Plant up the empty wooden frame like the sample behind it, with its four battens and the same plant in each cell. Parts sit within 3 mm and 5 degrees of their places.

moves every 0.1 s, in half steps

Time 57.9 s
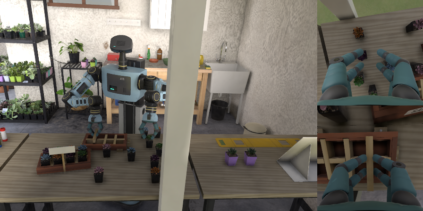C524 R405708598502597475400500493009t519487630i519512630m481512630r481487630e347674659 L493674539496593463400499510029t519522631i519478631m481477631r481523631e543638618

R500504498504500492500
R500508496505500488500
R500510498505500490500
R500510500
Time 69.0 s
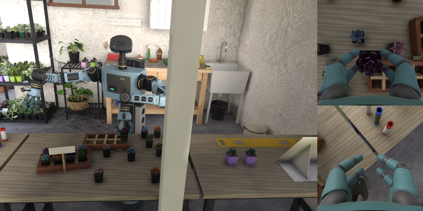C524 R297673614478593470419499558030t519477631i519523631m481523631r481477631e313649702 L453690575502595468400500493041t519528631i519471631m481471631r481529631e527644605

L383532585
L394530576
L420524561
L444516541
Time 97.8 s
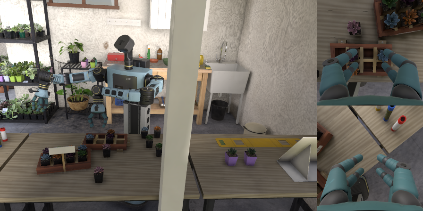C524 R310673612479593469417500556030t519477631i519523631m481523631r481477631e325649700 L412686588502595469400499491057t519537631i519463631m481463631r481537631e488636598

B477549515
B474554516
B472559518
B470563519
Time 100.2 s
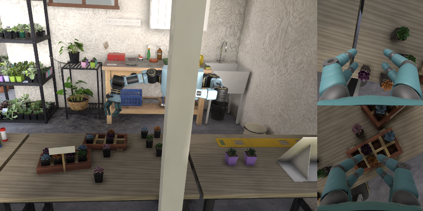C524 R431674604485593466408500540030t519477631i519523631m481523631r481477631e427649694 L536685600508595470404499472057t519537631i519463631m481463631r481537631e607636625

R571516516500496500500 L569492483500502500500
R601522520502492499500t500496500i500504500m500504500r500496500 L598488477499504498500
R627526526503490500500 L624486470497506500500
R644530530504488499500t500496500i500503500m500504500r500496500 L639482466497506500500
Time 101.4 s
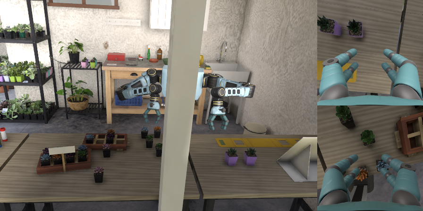C524 R499690618493594467401499517052t519466631i519534631m481534631r481466631e440662675 L602678582504594465401499484057t519537631i519463631m481463631r481537631e659635646

R648534532505484496500e566490417 L646482462
R645534532503486497500t500497500i500504500m500503500r500496500e575492418 L645482464497506497500
R635532529503488497500e579486423 L635482467
R623528527502490499500t500498500i500503500m500502500e581492434 L619484470496504498500
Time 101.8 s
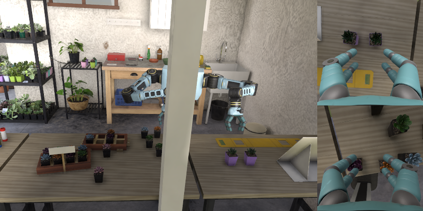C524 R521695622496595468400499509058t519463631i519537631m481537631r481463631e452661661 L624675576504593464401499487057t519537631i519463631m481463631r481537631e667635657

R593522520m500502500 L591486478
R565516515502496499500r500499500 L564488485497502500500
R535508510 L535492494
R515502505500498497500
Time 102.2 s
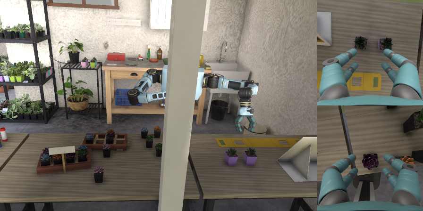C524 R535698625497595469400499507061t519462631i519538631m481538631r481462631e462661654 L638673573503593463401499489057t519537631i519463631m481463631r481537631e670635661

R503500503
hold
hold
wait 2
R497500503 L494498502
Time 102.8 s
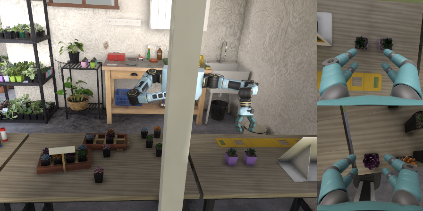C524 R535698625498595469400500506061t519462631i519538631m481538631r481462631e463661654 L638673573504593463401499489057t519537631i519463631m481463631r481537631e670635661

L493498504
hold
hold
hold
R498514501 L498498501
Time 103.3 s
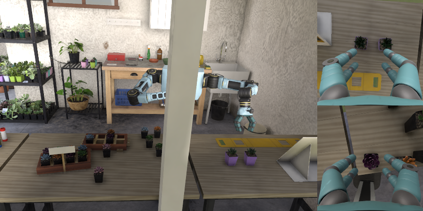C524 R535698625498595469400500506061t519462631i519538631m481538631r481462631e462661654 L637673573504593463401499489057t519537631i519463631m481463631r481537631e670635661

R498532501t500501500i500499500m500499500r500501500
R497554503t500504500i500493500m500493500r500506500
R497564503t500503500i500497500m500497500r500503500
R497562503500498500500t500504500i500494500m500495500r500505500
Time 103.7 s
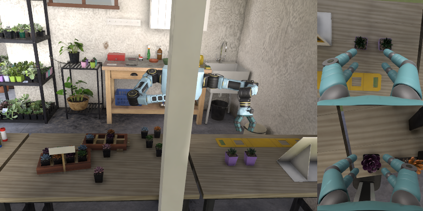C524 R535704625498595469400499506056t519464631i519536631m481536631r481464631e462664656 L637673573504593463401499489057t519537631i519463631m481463631r481537631e669635661

R498552501t500501500i500501500m500501500r500500499
R498530501i500501500m500501500r500499500
Rm500501500r500499500
hold
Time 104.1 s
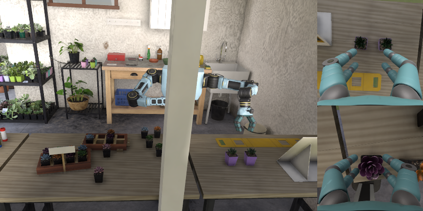C524 R535713625498595469400499505053t519465631i519535631m481535631r481465631e461666657 L637673573504593463401499489057t519537631i519463631m481463631r481537631e669635661

Rt500505500i500495500m500495500r500505500
hold
Rt500505500m500495500r500505500
Rt500505500i500495500m500495500r500505500
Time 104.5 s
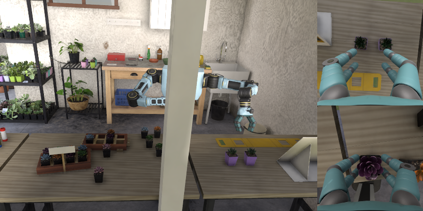C524 R535713625498595469400500505046t519469631i519532631m481532631r481469631e461666657 L637673573504593463401499489057t519537631i519463631m481463631r481537631e669635661

R500500503t500501500i500499500m500495500r500505500
Rt500502499i500497499m500496499r500503499
Rt500506498i500490498m500491498r500509498
Rt500510498i500484497m500485497r500514497
Rt500510498i500484497m500484496r500515496
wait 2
R498480501
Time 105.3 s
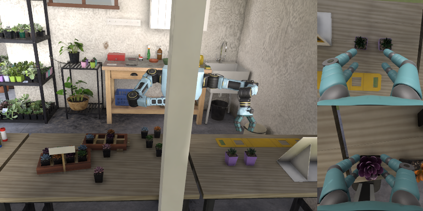C524 R535713625498595469400500505042t519471631i519529631m481529631r481471631e462666657 L637673573504593463401499489057t519537631i519463631m481463631r481537631e669635661

R498458501
R498422501
R494394502e499448477
R477374498e483418477
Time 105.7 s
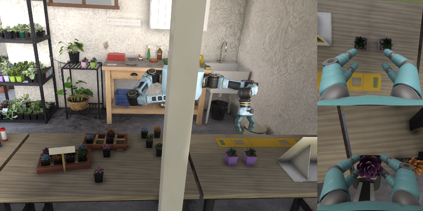C524 R535705625498595469400500505042t519471631i519529631m481529631r481471631e462662655 L637673573504593463401499489057t519537631i519463631m481463631r481537631e669635661

R454374495e463400490
R413406490e424420525
R376446484500498500500
R350480481
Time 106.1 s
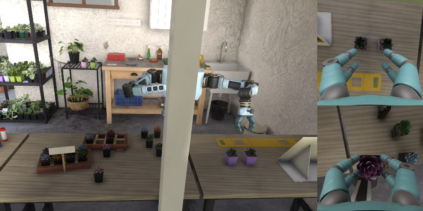C524 R523685623498595469400500505042t519471631i519529631m481529631r481471631e451648658 L637674573503593463401499489057t519537631i519463631m481463631r481537631e669635661

R340494478500496500500
R340498481501496502500
R341498480501496502500
R344500480501496502500
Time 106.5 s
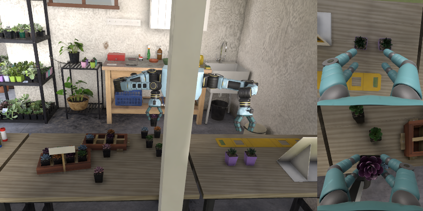C524 R496685619500595469400500502042t519471631i519529631m481529631r481471631e433646677 L637673573504593463401499489057t519537631i519463631m481463631r481537631e669635661

R343500479498496501500
R343498479498496501500
R341498480498494501500
R343498479
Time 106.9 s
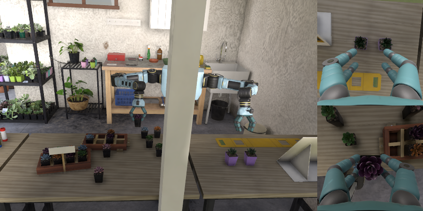C524 R473685616501595469400500500042t519471631i519529631m481529631r481471631e426642695 L637673573504593463401499489057t519537631i519463631m481463631r481537631e669635661

R344498480500494503500
R344498480
R344498480500494503500
R343500479
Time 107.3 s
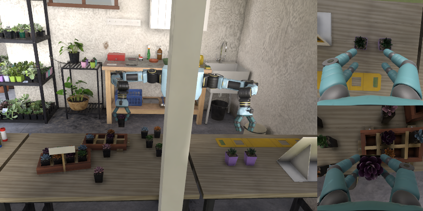C524 R443685611501595470400500496042t519471631i519529631m481529631r481471631e424640702 L637673573504593463401499489057t519537631i519463631m481463631r481537631e669635661

R344502480498496501500
R346512479498496501500
R351524479
R367542482500496503500
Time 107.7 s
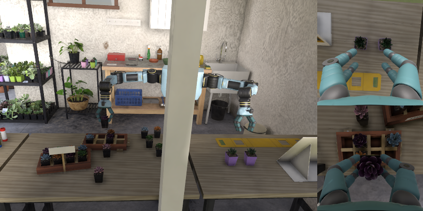C524 R419686608503595469400501493042t519471631i519529631m481529631r481471631e425641700 L637673573504593463401499489057t519537631i519463631m481463631r481537631e669635661

R385554485
R414550489500498503500
R443540491
R471522496
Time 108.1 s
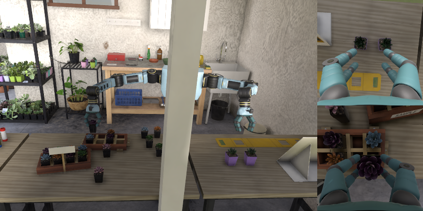C524 R398695605503595469400500492042t519471631i519529631m481529631r481471631e427644693 L637673573504593463401499489057t519537631i519463631m481463631r481537631e669635661

hold
hold
hold
hold
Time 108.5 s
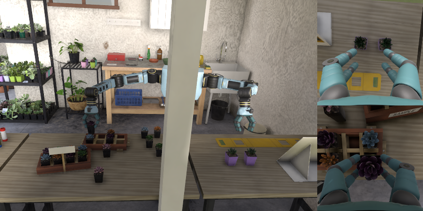C524 R397696605502595469400500492042t519471631i519529631m481529631r481471631e427645692 L637673573504593463401499489057t519537631i519463631m481463631r481537631e669635661

R503498500
R502506499
R500522497
R500542497
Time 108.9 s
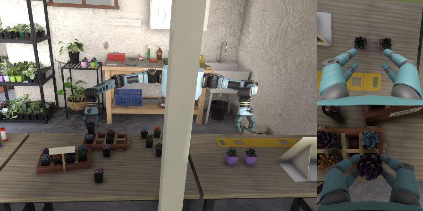C524 R397698604502595469400500492042t519471631i519529631m481529631r481471631e427645692 L637673573504593463401499489057t519537631i519463631m481463631r481537631e669635661

R500554500
R500554503
R501544502
R501534502
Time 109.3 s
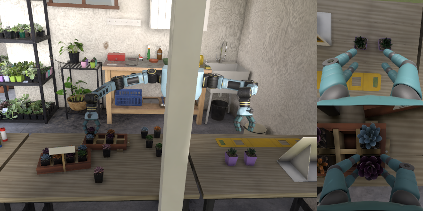C524 R397707604502595469400500492042t519471631i519529631m481529631r481471631e428648691 L637673573504593463401499489057t519537631i519463631m481463631r481537631e669635661

R501524502
R501516502
R501508502
hold
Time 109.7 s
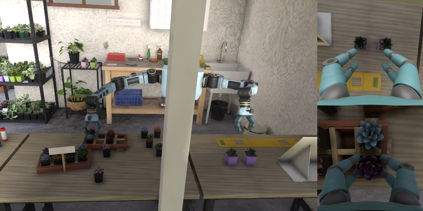C524 R397711604502595469400500492042t519471631i519529631m481529631r481471631e428649690 L637673573504593463401499489057t519537631i519463631m481463631r481537631e669635661

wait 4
R503496503
hold
hold
R503498503
hold
hold
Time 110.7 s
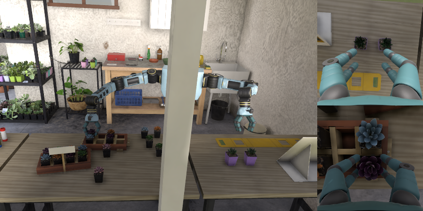C524 R397710604502595469400500492042t519471631i519530631m481529631r481471631e428649690 L637673573504593463401499489057t519537631i519463631m481463631r481537631e669635661

hold
Rt500505500i500492499m500492499r500507499
Rt500499500i500499500m500499500r500499500
Rt500498500i500502500m500502500r500498500
Rt500496500i500504500m500504500r500496500
Rt500493500i500507500m500508500r500494500
Rr500494500
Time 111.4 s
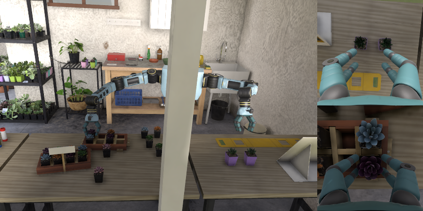C524 R397710604502595469400500492048t519468631i519532631m481532631r481468631e428649690 L637673573504593463401499489057t519537631i519463631m481463631r481537631e669635661

Rt500496500i500504500m500504500r500496500
R501498502
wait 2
R501488502
R501470502
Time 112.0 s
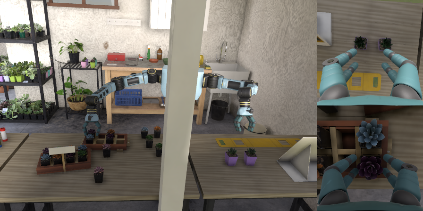C524 R397710604502595469400500492058t519463631i519537631m481537631r481463631e428649690 L637673573504593463401499489057t519537631i519463631m481463631r481537631e669635661

R507442502
R520412502
R551408498500512500500
R595428495500530500500
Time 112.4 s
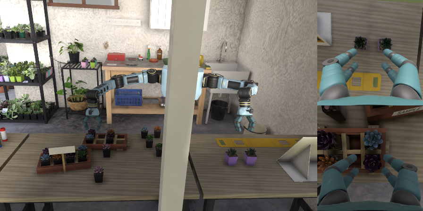C524 R399700604502595469400499492058t519463631i519537631m481537631r481463631e427645693 L637673573504593463401499489057t519537631i519463631m481463631r481537631e669635661

R634460491500550500500m500501500r500499500
R657484490500564500500e498494504
R664496489500572500500e506502479
R663500488499578498500e514508454
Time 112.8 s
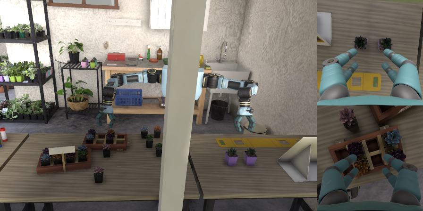C524 R424693602490595471404498526058t519463631i519537631m481537631r481463631e426644695 L637673573504593463401499489057t519537631i519463631m481463631r481537631e669635661

R661500486499584498500t500499500i500501500r500499500
R660500487499586498500
R657498487499586498500
R658500489499586498500
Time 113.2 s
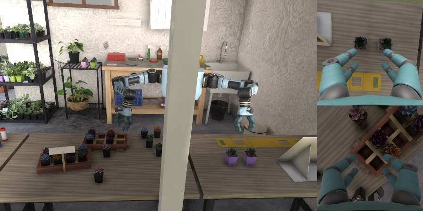C524 R451693600477595478428499569059t519462631i519537631m481537631r481462631e431647681 L637673573504593463401499489057t519537631i519463631m481463631r481537631e669635661

R658500489499584498500i500501500m500501500
R660500487500580500500e598510380
R654506487500572500500e600490392
R643516489498562501500e597472407
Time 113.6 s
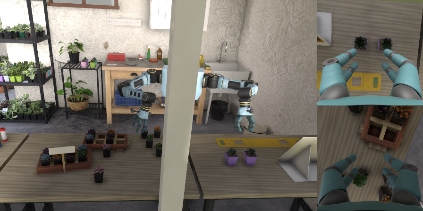C524 R477694597470595491467499595060t519462631i519538631m481538631r481462631e446649662 L637673573504593463401499489057t519537631i519463631m481463631r481537631e669635661

R614524492498548501500e582476433
R583526495497532500500e563488454
R548520498499518498500
R523512502
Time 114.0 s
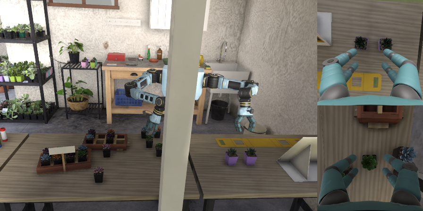C524 R493697596467594497489499599060t519462631i519538631m481538631r481462631e458647652 L637674573504593463401499489057t519537631i519463631m481463631r481537631e670635661

hold
R500500503
hold
hold
hold
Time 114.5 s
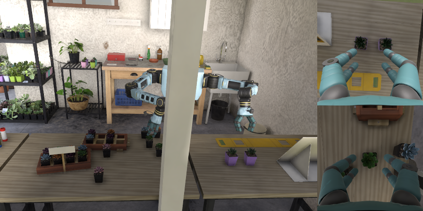C524 R495698596468595497491500600060t519462631i519538631m481538631r481462631e459647652 L637673573504593463401499489057t519537631i519463631m481463631r481537631e669635661

hold
R496500501
hold
hold
R497500503
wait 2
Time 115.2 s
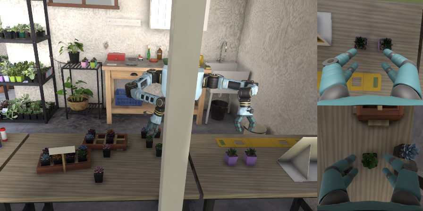C524 R495698596468595497491500600060t519462631i519538631m481538631r481462631e459647652 L637673573504593463401499489057t519537631i519463631m481463631r481537631e669635661

R498516504500498500500
R498532504500496500500t500501500i500499500m500499500r500501500
R497554503t500504500i500493500m500494500r500507500
R497564503t500503500i500497500m500497500r500503500
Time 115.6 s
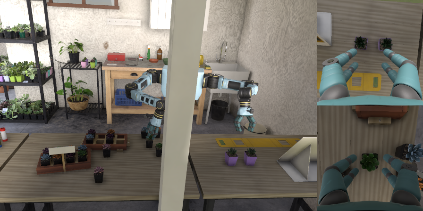C524 R495704596468595497489499599055t519464631i519535631m481536631r481465631e459649652 L637673573504593463401499489057t519537631i519463631m481463631r481537631e669635661

R498564501t500504500i500495500m500495500r500506500
R500552503t500501500i500501500m500500499r500499500
R500530503t500499500i500501500m500501500
Rt500499500
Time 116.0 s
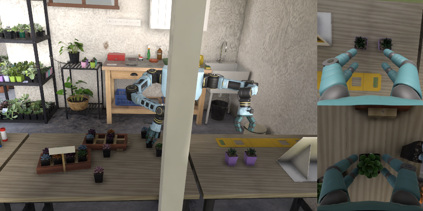C524 R495712596468595497489499599052t519466631i519534631m481534631r481466631e460652653 L637673573504593463401499489057t519537631i519463631m481463631r481537631e669635661

Rm500501500
R497500503t500505500i500495500m500495500r500505500
hold
Rt500505500i500495500m500495500
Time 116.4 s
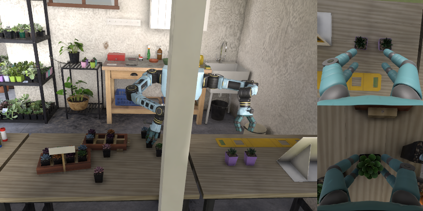C524 R495713596468595497489500599046t519469631i519531631m481531631r481469631e459653653 L637673573504593463401499489057t519537631i519463631m481463631r481537631e670635661

Rt500505500i500495500m500495500r500505500
Rt500501500i500499500m500495500r500505500
Rt500502499i500496499m500497499r500503499
Rt500506499i500490498m500491498r500509498
Rt500510498i500484497m500485497r500514497
Rt500510498i500484497m500484497r500515497
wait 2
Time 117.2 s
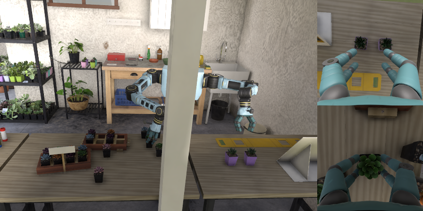C524 R495713596468595497489500599042t519471631i519529631m481529631r481471631e459653653 L637673573504593463401499489057t519537631i519463631m481463631r481537631e669635661

R500480503i500485496m500486496
R496458501
R480426501
R456410498
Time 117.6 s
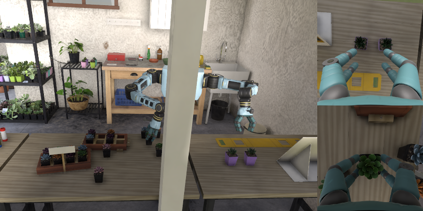C524 R494707596468595497489500599042t519471631i519529631m481529631r481471631e458650653 L637674573504593463401499489057t519537631i519463631m481463631r481537631e670635661

R414424494
R377452491500502500500
R349478489
R341488488500504500500
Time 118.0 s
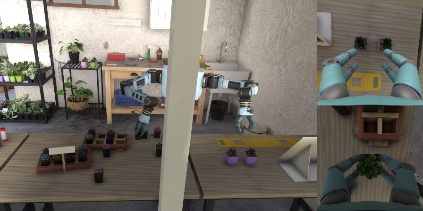C524 R473697594468595497490500599042t519471631i519529631m481529631r481471631e449645659 L637673573503593463401499489057t519537631i519463631m481463631r481537631e670635661

R349492489
R364494492501504502500
R394494493
R424496497
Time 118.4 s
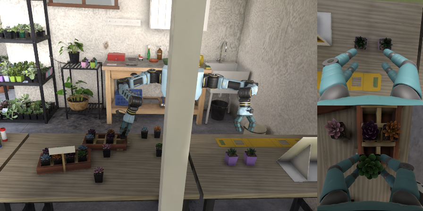C524 R451696592468595499492499600042t519471631i519529631m481529631r481471631e442644665 L637673573504593463401499489057t519537631i519463631m481463631r481537631e670635661

R459496498
R483498501
R496498501498500501500
hold
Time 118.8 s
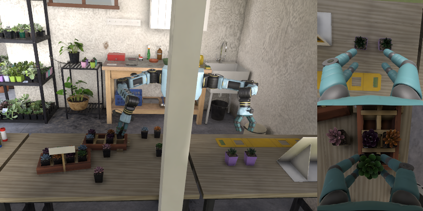C524 R447696592468595498492499600042t519471631i519529631m481529631r481471631e441643666 L637673573504593463401499489057t519537631i519463631m481463631r481537631e670635661

hold
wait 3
R503498503
hold
hold
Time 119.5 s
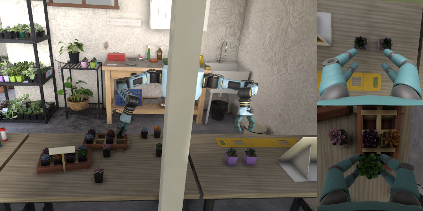C524 R447696592468595498492499600042t519471631i519529631m481529631r481471631e441643666 L637673573504593463401499489057t519537631i519463631m481463631r481537631e669635661

hold
R495516504
R493534504
R493552504
R497558503
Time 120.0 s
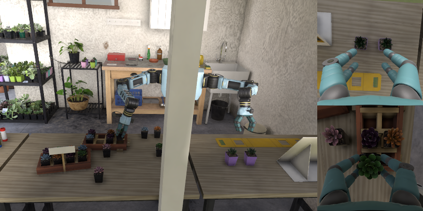C524 R447701592468595498492499600042t519471631i519529631m481529631r481471631e441645666 L637673573504593463401499489057t519537631i519463631m481463631r481537631e670635661

R500550503
R500540503
R500528503
R500522503
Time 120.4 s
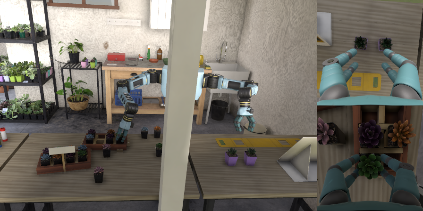C524 R446709592468595498492499600042t519471631i519529631m481529631r481471631e442648666 L637673573504593463401499489057t519537631i519463631m481463631r481537631e670635661

R500514503
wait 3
Rt500507499i500489498m500489498r500511498
Rt500502499i500496499m500496499r500504499
Rt500499500i500501500m500501500r500499500
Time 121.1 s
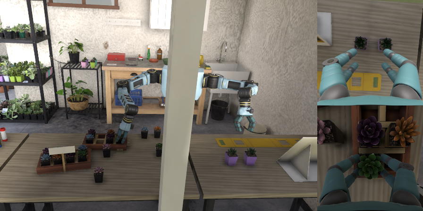C524 R446711592468595498492499600043t519470631i519530631m481529631r481470631e442649666 L637673573504593463401499489057t519537631i519463631m481463631r481537631e670635661

Rt500497500i500503500m500503500r500497500
Rt500495500i500505500m500505500r500495500
Rt500493500i500507500m500508500r500493500
Rt500495500m500506500
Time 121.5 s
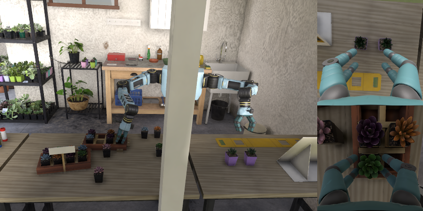C524 R446710592468595498492499600055t519464631i519535631m481535631r481465631e442649666 L637673573504593463401499489057t519537631i519463631m481463631r481537631e669635661

Ri500503500r500497500
Rm500501500
hold
R500496503
R500482503
R500462503
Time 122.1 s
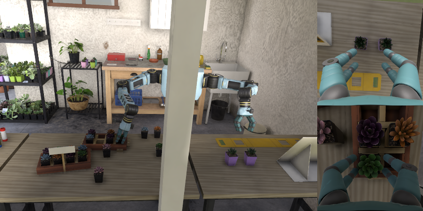C524 R447710592468595498492499600058t519463631i519537631m481537631r481463631e442648666 L637673573504593463401499489057t519537631i519463631m481463631r481537631e669635661

R505430506
R517408517499500498500i500501500r500499500
R546414542492504491500
R576438571487506482500t500499500m500501500
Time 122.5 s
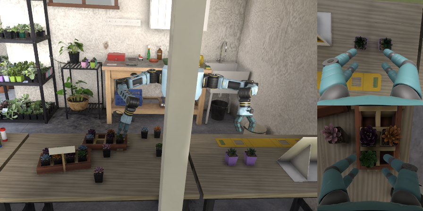C524 R448699593468595497492500600058t519463631i519537631m481537631r481463631e439644668 L637673573504593463401499489057t519537631i519463631m481463631r481537631e669635661

R597468593482508473500
R606486604481508469500i500501500r500499500
R609496607480510467500
R611502605480510467500t500499500m500501500
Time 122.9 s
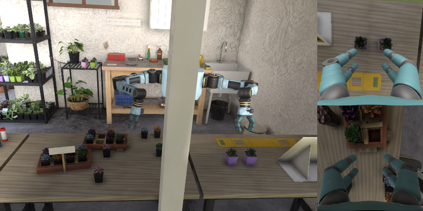C524 R465693608481597487497512599059t519462631i519538631m481538631r481462631e432644680 L637673573504593463401499489057t519537631i519463631m481463631r481537631e669635661

R605508599484510469500
R592514587486508475500e482502544
R565524561493504482500e489504528
R538532536e496504511
